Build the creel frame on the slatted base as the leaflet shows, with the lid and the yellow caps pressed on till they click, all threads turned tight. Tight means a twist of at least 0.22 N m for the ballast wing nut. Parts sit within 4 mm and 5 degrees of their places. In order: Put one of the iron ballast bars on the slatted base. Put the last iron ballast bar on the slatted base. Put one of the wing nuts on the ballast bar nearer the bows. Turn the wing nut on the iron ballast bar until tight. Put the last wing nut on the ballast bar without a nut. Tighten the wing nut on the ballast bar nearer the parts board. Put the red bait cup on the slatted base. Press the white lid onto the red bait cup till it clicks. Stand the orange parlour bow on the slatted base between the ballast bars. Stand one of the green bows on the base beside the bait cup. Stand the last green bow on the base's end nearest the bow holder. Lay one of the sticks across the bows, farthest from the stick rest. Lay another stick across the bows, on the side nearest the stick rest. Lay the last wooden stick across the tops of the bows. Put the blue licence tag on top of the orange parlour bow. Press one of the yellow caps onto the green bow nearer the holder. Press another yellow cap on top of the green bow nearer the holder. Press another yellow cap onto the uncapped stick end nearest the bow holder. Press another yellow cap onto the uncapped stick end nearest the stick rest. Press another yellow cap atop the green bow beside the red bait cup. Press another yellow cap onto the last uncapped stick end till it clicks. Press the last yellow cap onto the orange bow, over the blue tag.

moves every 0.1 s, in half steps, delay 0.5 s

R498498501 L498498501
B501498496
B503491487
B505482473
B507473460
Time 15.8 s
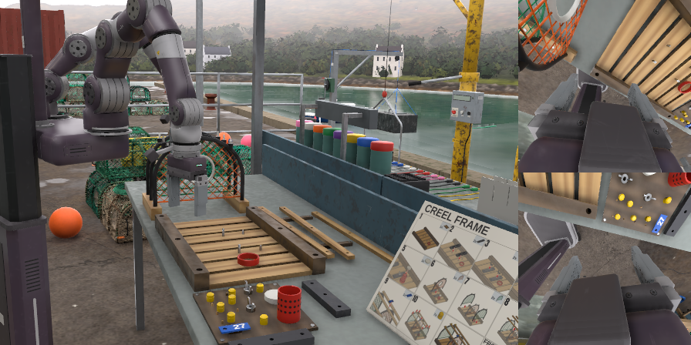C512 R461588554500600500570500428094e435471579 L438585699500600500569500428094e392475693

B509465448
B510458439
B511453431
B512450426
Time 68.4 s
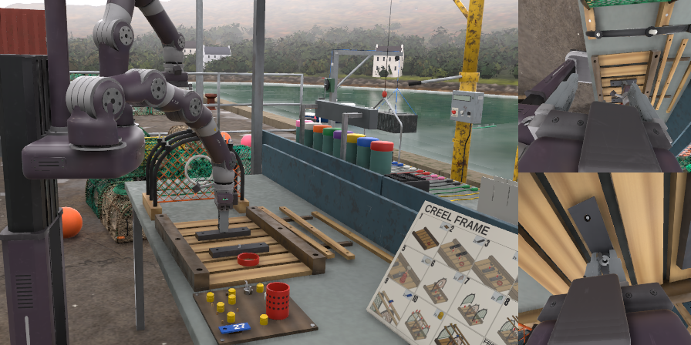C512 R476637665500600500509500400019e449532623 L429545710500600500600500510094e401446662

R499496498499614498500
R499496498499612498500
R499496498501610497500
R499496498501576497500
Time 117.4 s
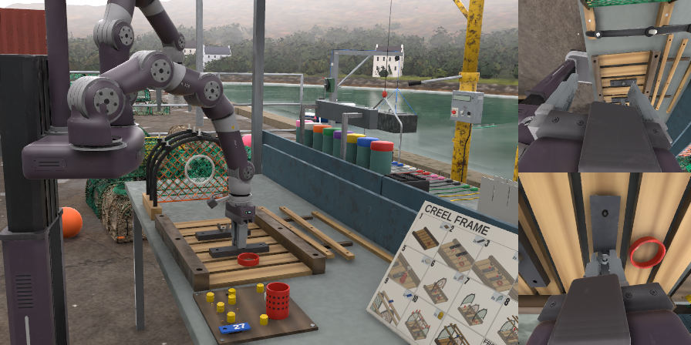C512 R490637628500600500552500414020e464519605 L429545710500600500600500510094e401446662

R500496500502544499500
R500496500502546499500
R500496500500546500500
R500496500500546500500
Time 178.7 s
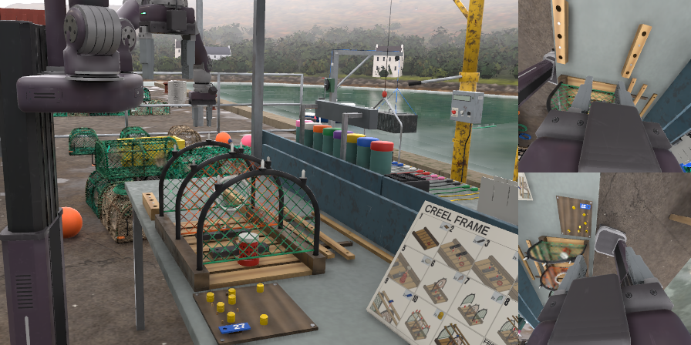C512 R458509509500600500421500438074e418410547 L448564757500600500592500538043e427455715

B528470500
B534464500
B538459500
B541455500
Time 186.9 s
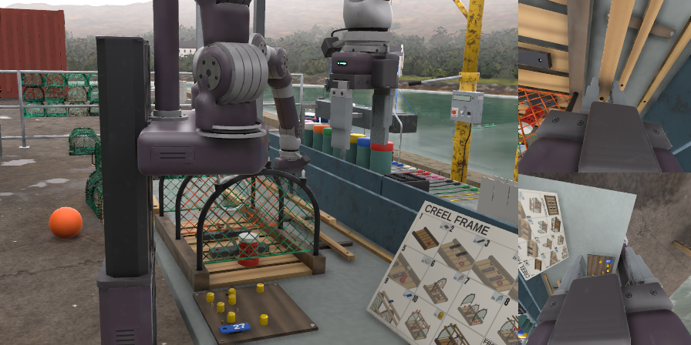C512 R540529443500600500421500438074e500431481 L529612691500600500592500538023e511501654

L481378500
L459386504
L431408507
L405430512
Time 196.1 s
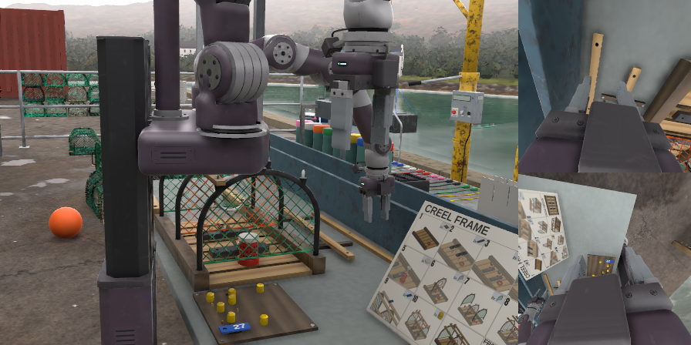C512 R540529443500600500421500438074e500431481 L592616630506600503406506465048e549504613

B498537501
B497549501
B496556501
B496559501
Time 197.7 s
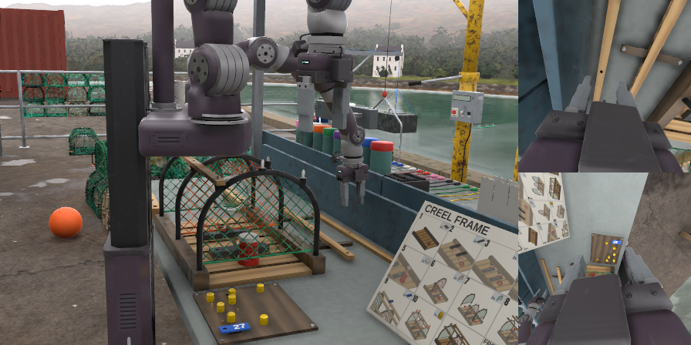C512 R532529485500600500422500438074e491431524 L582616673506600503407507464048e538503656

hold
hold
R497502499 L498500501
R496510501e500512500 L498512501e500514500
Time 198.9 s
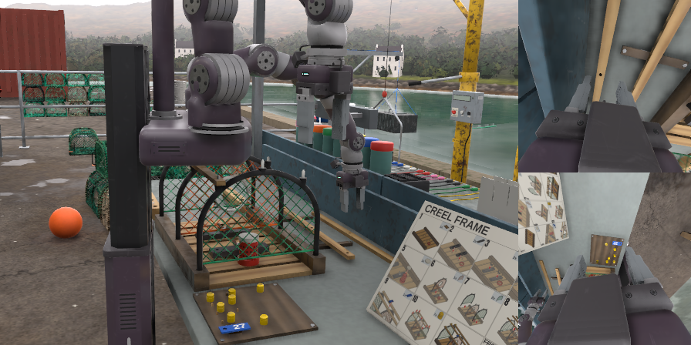C512 R532535486500600500422500438074e491436524 L582622673506600503407507464048e538509656

L502520499
L506540498
L507544495499502498500
L505534496
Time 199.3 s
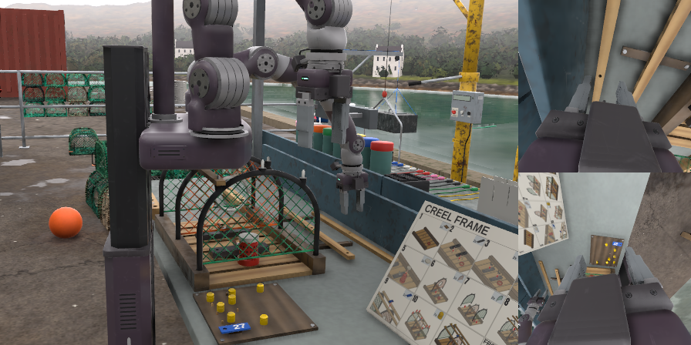C512 R531536486500600500422500438074e491438524 L582623673506600503407507464048e538510656

L501518497
hold
L498498501
hold
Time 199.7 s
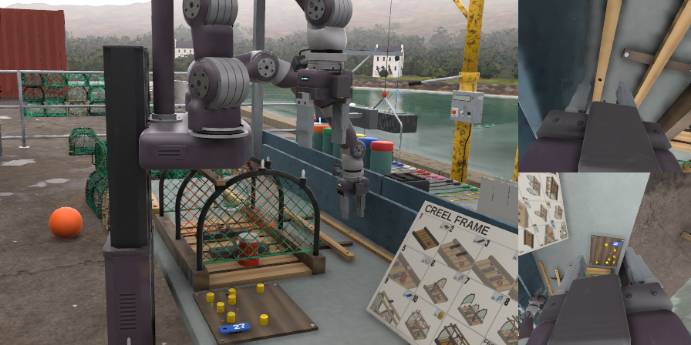C512 R531536486500600500422500438074e491438524 L583629673506600503407506464048e539515656

hold
hold
hold
hold
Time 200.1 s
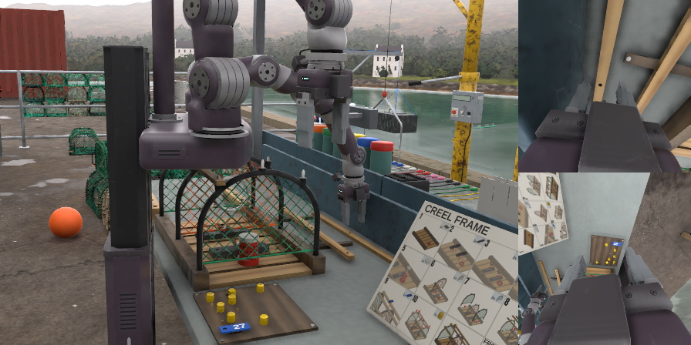C512 R531536486500600500422500438074e491438524 L583632672507600502407507465048e538521655

hold
L497518503
L498538507
L501550508500498500500
L502550506
L501540502
L500524500
L500510500
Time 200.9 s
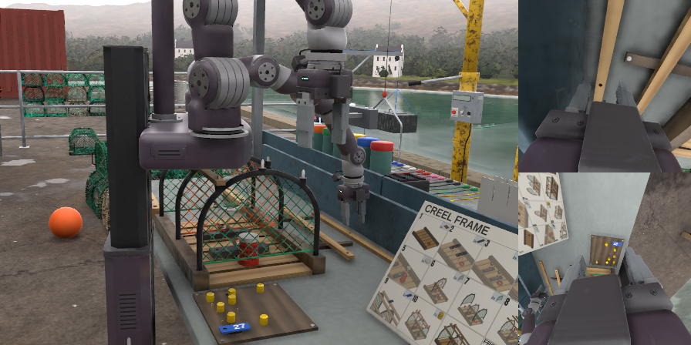C512 R531536486500600500422500438074e491438524 L583634673507600502407507465048e538522655

L500504500502500499460
L498502501500500500460
L498498501500500500460
L498498501500500500490
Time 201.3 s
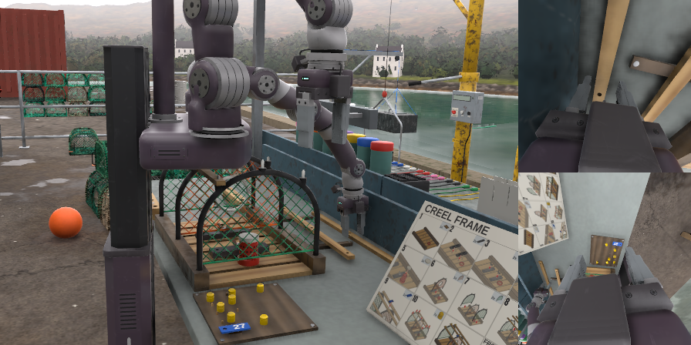C512 R532536486500600500422500438074e491438524 L584644674506600502407506464048e536536655

L500498500500500500490
L500498500500500500490
L497498499
hold
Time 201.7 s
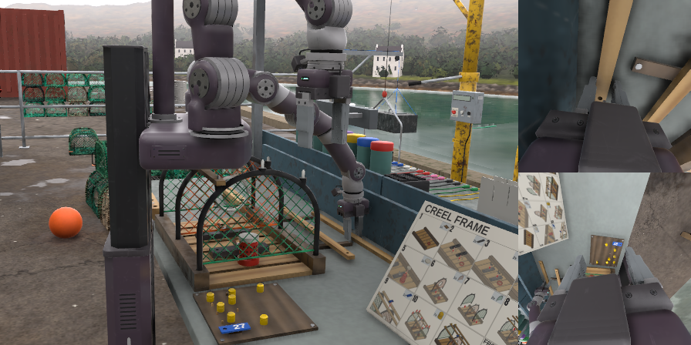C512 R531536486500600500422500438074e491438524 L584646674506600503407507464024e535539655

hold
hold
hold
L500474500
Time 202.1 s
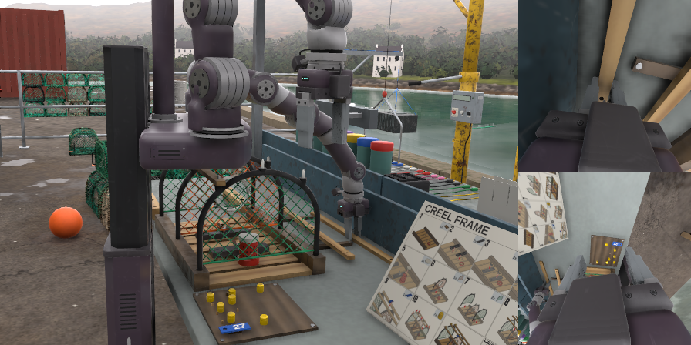C512 R531536486500600500422500438074e491438524 L584646674506600502407506464023e535539655

L498446501
L496418499
L490402497500500500500
L490386495
L488376496
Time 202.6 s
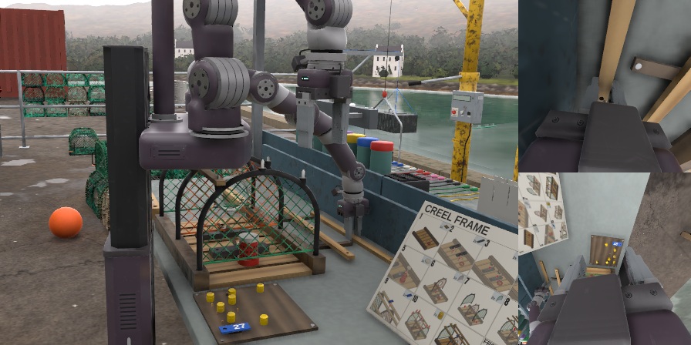C512 R531536486500600500422500438074e491438524 L584646674506600503407506464023e535539655

L486372496499500503500
L483372495
L485372494
L483372493
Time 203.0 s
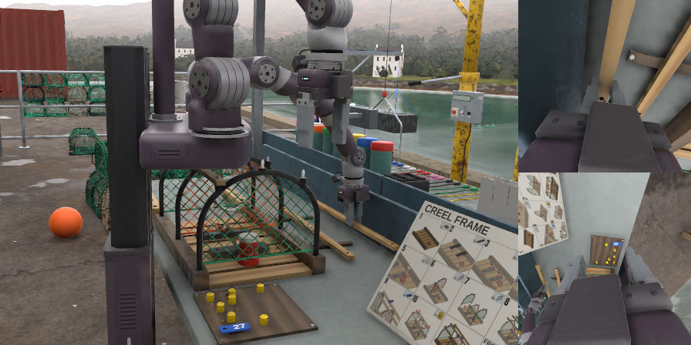C512 R532536486500600500422500438074e491438524 L584631674507600503407508464023e538519656

L474376492499500503500
L462380488
L437398477499500504500
L411420469
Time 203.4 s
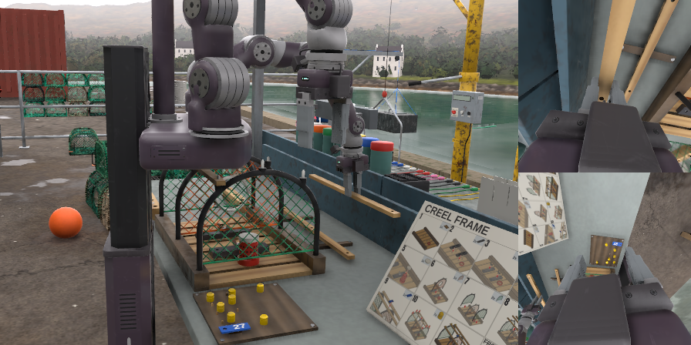C512 R531536486500600500422500438074e491438524 L581605673507600503407508464023e536493655

L392450463
L383476460
L378492460
L378498460
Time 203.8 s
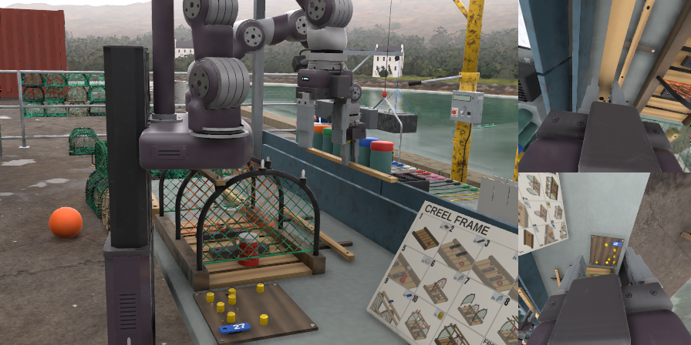C512 R532536486500600500422500438074e491438524 L576579671507600503407507464023e527471652

L378500460
L381500461
L390500464499498503500
L406500467
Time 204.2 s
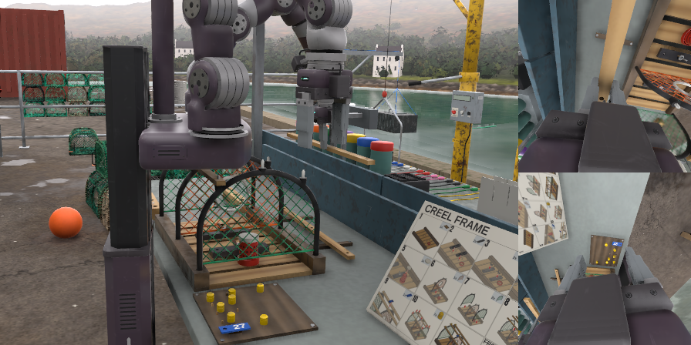C512 R531536486500600500422500438074e491438524 L555567664506600503407507464023e513454646

L428500476499500504500
L450500484
L474500492
hold
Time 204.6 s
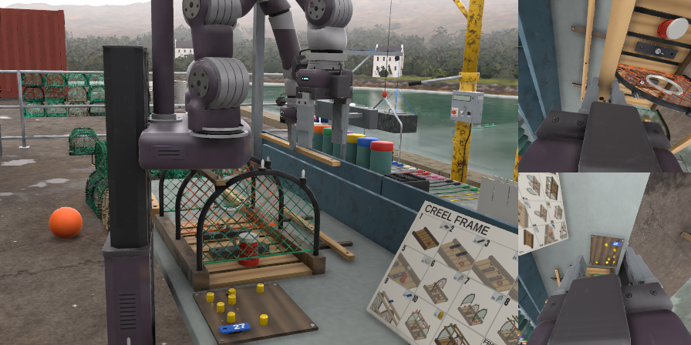C512 R531536486500600500422500438074e491438524 L530567655506600503407506464023e500447642

hold
hold
hold
hold
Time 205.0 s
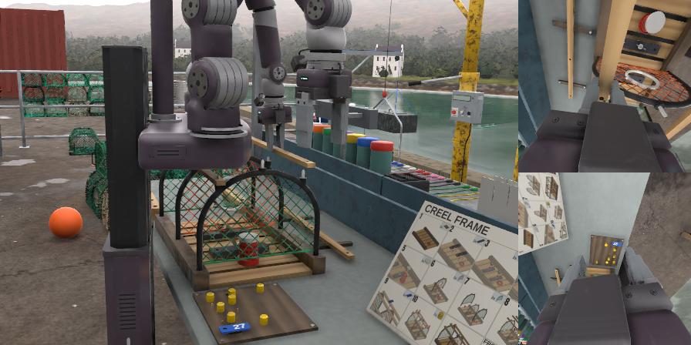C512 R531536485500600500422500438074e491438524 L514567650504600502407505464023e492444639

L499502503
L498508505
L498510505498500501500
L498510505
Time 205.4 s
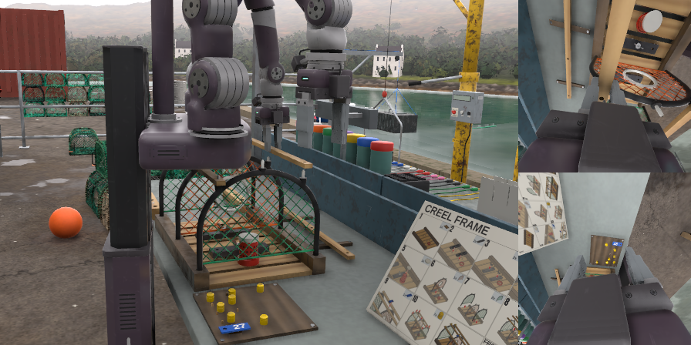C512 R531536486500600500422500438074e491438524 L513568650504600502407504464023e492444639

L497510503
L499508503
L498508501
L498510501
L500510500
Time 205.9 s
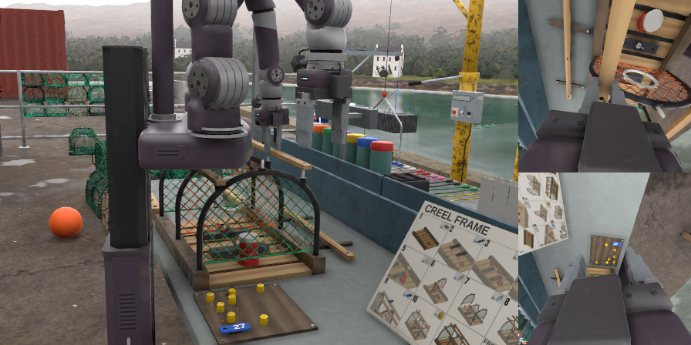C512 R531536485500600500422500438074e491438524 L513569650504600502407504464023e493445640

L500510500
L500510500
L500510500
L500510500
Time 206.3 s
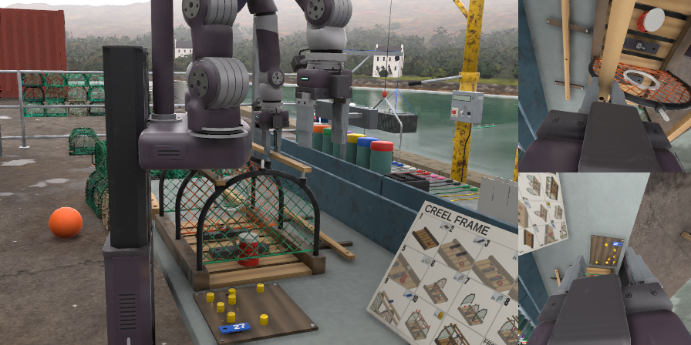C512 R531536486500600500422500438074e491438524 L513571651503600501407504464023e495446642

L500510500
L500510500500500500517
hold
hold
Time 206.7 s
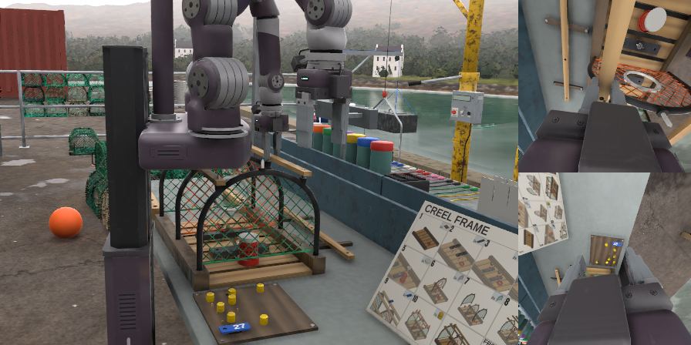C512 R531536486500600500422500438074e491438524 L513574651503600501407504463023e497448643

L498500501
hold
hold
L498494501
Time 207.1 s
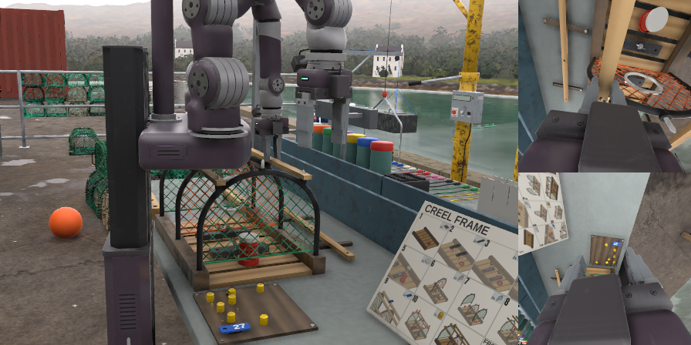C512 R531536486500600500422500438074e491438524 L513576650503600501407504464032e499450644

L498470501
L501446504500500500504
L518440521
L537450540
L562472563
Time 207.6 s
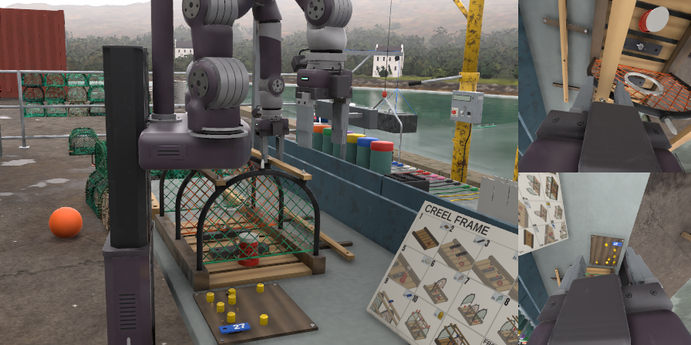C512 R531536486500600500422500438074e491438524 L513577651503600501407504464040e499450644

L579490581498502501500
L586498589
L588500588
L585500587
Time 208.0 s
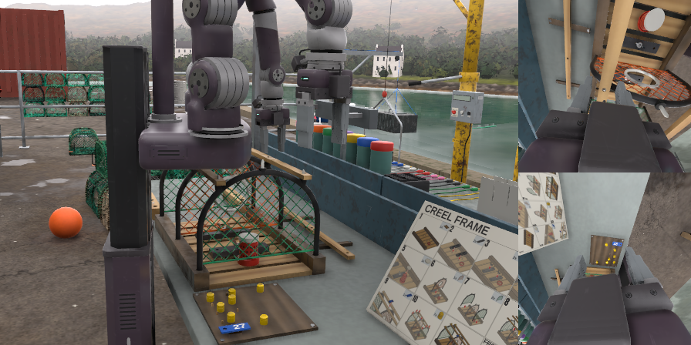C512 R531536485500600500422500438074e491438524 L515568652503600502407504464044e492444641

L583502586502502499500
L582512584
L579528581502500499500
L569556571502500499500
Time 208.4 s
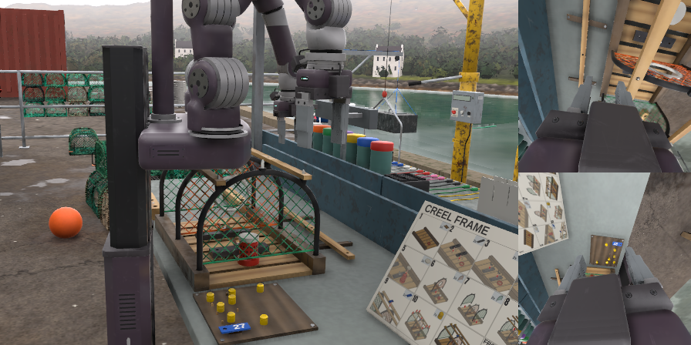C512 R531536486500600500422501438074e491438524 L530564668503600500407503464044e498447648

L556582557502502499500
L539602539
L523612524502502499500
L511618513
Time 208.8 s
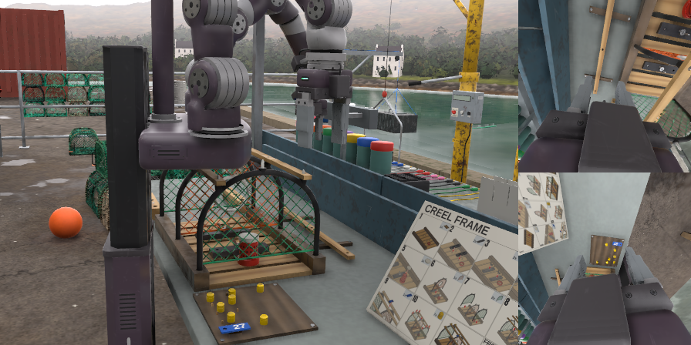C512 R531536486500600500422501438074e491438524 L548565686502600500406502465044e509456658

L507620508
L506620506
L506618506500500500500
L506606504500502500500
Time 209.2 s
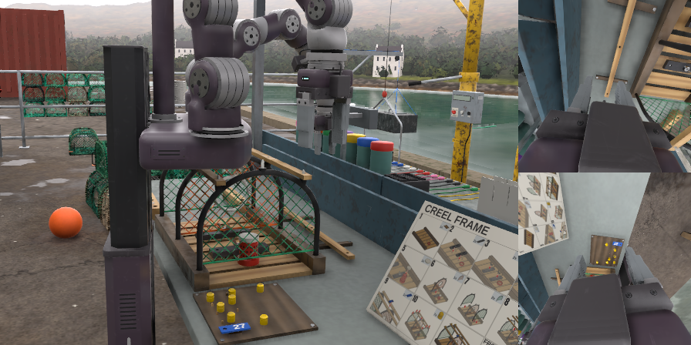C512 R532536486500600500422500438074e491438524 L561581698501600500406501466044e520475668

L504588505
L503566501
L503546501
L500524500
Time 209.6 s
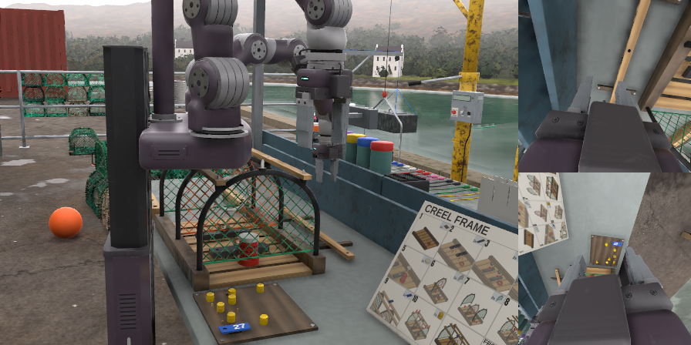C512 R531536486500600500422500438074e491438524 L563607700500600500406500467044e526496673

hold
hold
hold
B498496500
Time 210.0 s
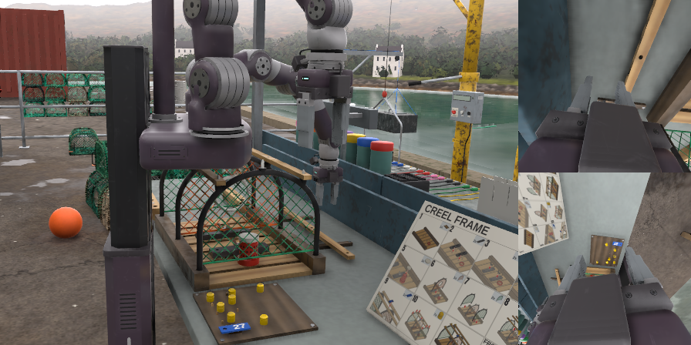C512 R532536486500600500422500438074e491438524 L564626702499600499405499467044e528516674

B491486501
B483473502
R494502487 L494492489 B476462503
B474457503
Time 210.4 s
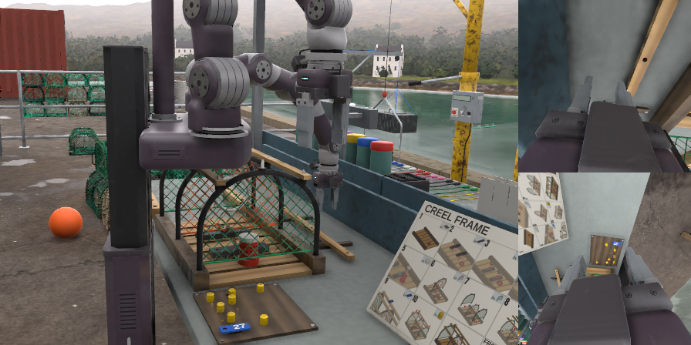C512 R531536486500600500422500438074e491438524 L564629702500600500405500467044e528519674

B476461503
B482471503
B491486502
hold
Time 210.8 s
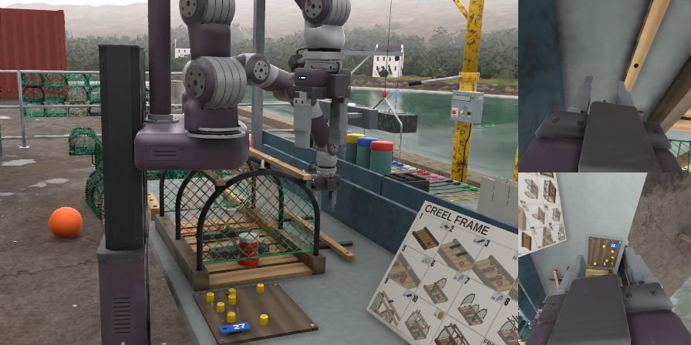C512 R529535479500600500422500437074e488438518 L561630695500600499406500467044e525519668

hold
hold
hold
hold
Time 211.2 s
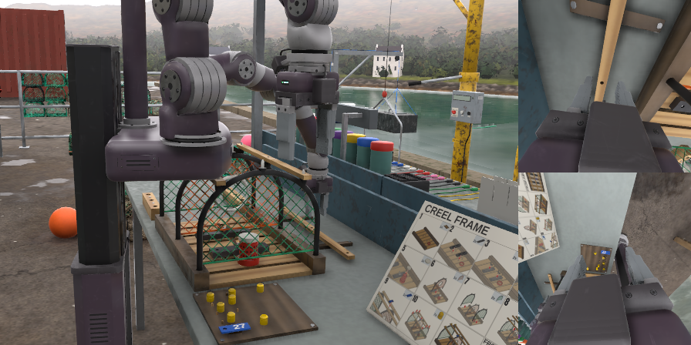C512 R522536460501600501423501437074e481438501 L552628677500600500406500466044e517519651

hold
hold
hold
hold
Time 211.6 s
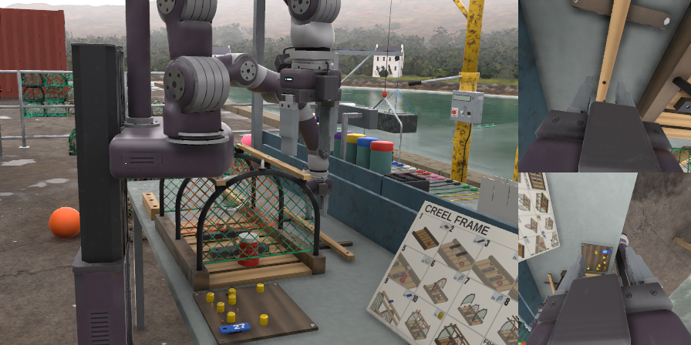C512 R523535464500600500423500437074e481438500 L553630680500600499406500466044e516519651

L499518498500500500496
L499538496
L499550496
L497550497
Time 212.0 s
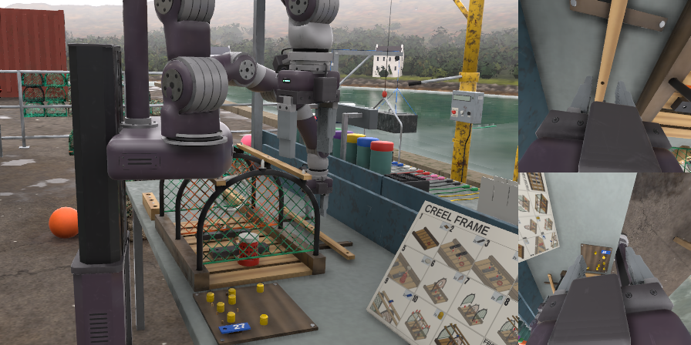C512 R522536462500600500423500437074e481438500 L552629678500600500406500466044e516519651

L497538499502500499500
L497524499
L500510500
L500504500500500500460
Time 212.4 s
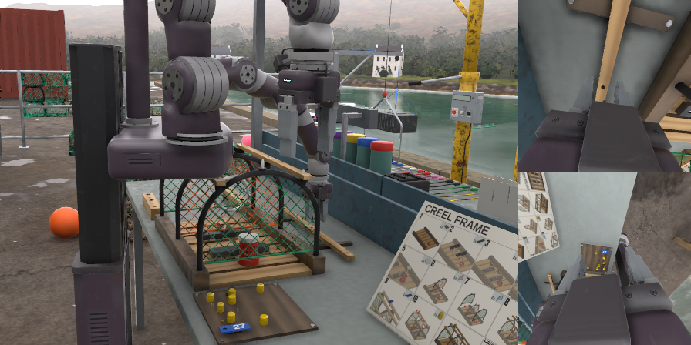C512 R522536462500600500423500437074e481438500 L553635678500600499406500466040e516524650

hold
hold
hold
hold
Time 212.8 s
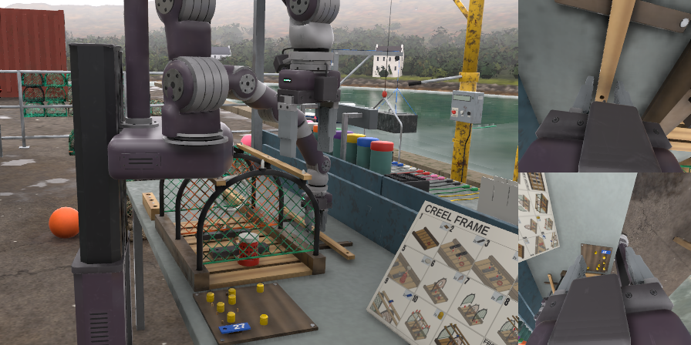C512 R523536463500600500423500437074e481438500 L552643678500600500406500466040e515534649

hold
L497474499
L497446499
L497420497
L492404496500500500500
L490388495
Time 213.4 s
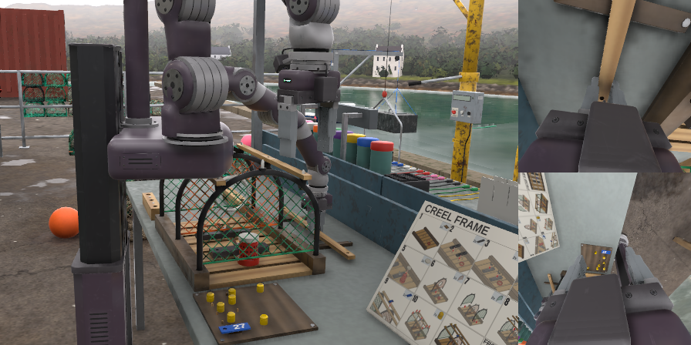C512 R523536462500600500423500437074e481438500 L552643678499600500406499466023e514535649

L489378493
L487374492
L487376492
L487376492
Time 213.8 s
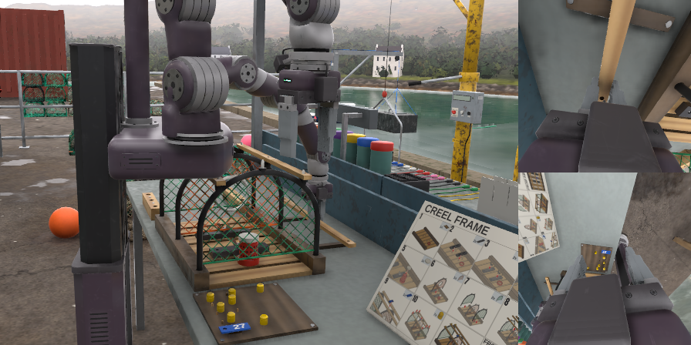C512 R523536463500600500423500437074e481438500 L552631678500600500406500466023e516523650

L487374492
L487374492499498503500
L482376489
L466384480
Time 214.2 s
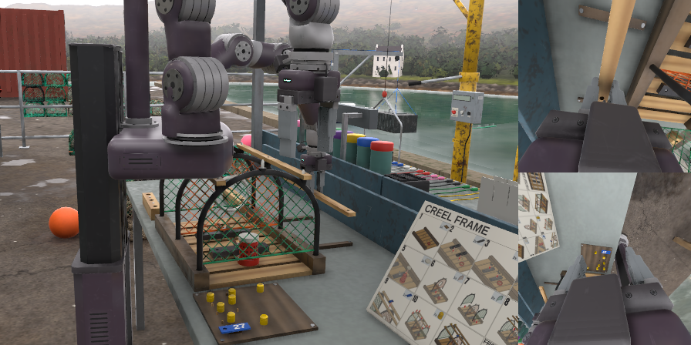C512 R523536462500600500423500437074e481438500 L550606677501600501406501466023e515498649

L447394470
L424418457
L408446447
L395470441501498502500
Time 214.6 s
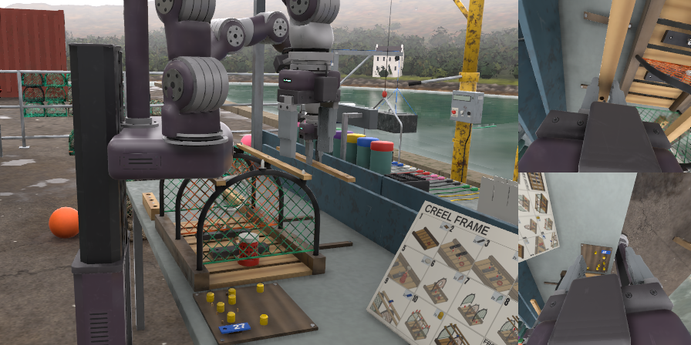C512 R523536462500600500423500437074e481438500 L548580676500600501406501465023e509476645

L390488439
L389498437
L390500439
L390500439
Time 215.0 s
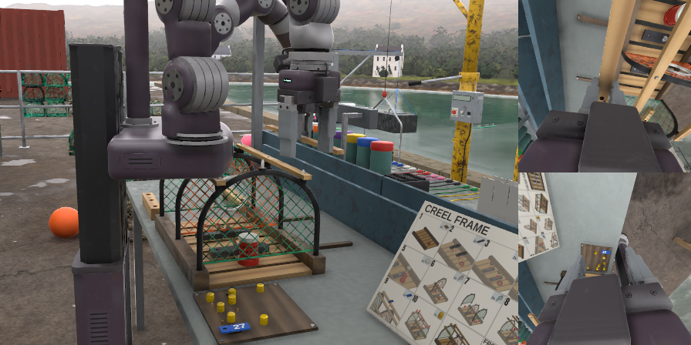C512 R523536462500600500423500437074e481438500 L536560669501600501406501465023e497457637

L392500440
L403500445499498503500e450476466
L416500453
L437500465
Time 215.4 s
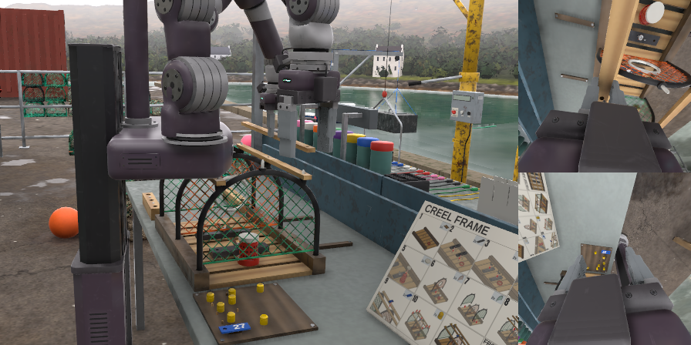C512 R522536462500600500423500437074e481438500 L513558656501600502407501464023e483446628

L455500475
L476500487
L492500496
hold
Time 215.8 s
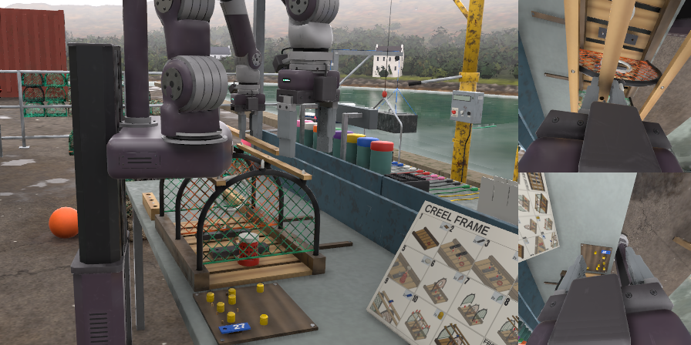C512 R522536462500600500423500437074e481437500 L492558644501600501407501464023e470440619

hold
hold
hold
L500502500
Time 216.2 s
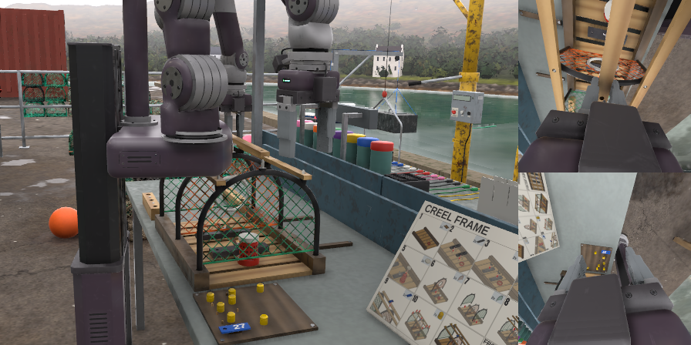C512 R522536462500600500423500437074e482437499 L484558640500600501407500464023e465438615

L502508499
L504510501499500503500
L506510500
L504510501
L500510500
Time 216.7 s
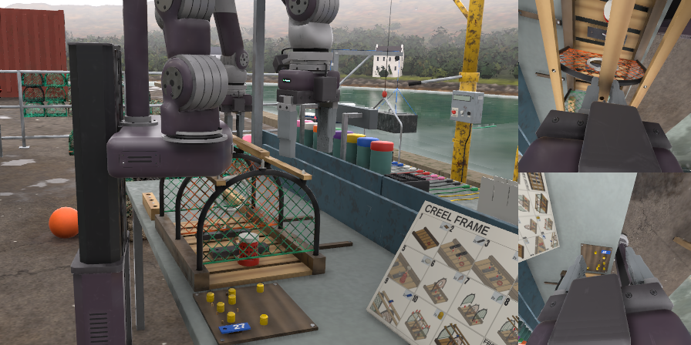C512 R522536462500600500423500437074e482437499 L484558640500600501407500464023e465438615

L498508501
L498510501
L500510500
L500510500
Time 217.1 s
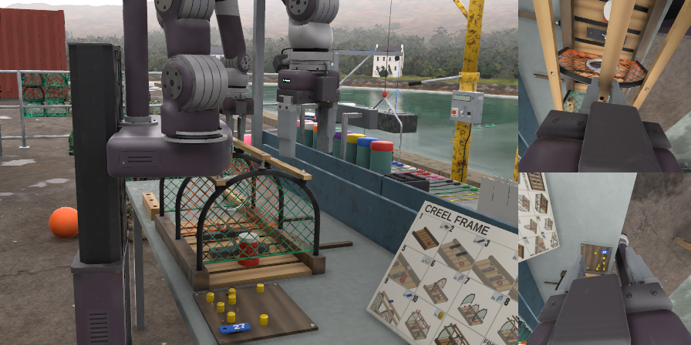C512 R522536462500600500423500437074e482437499 L485561640498600500407499464023e467439617

L500510500
L500510500
L500510500
L498510501
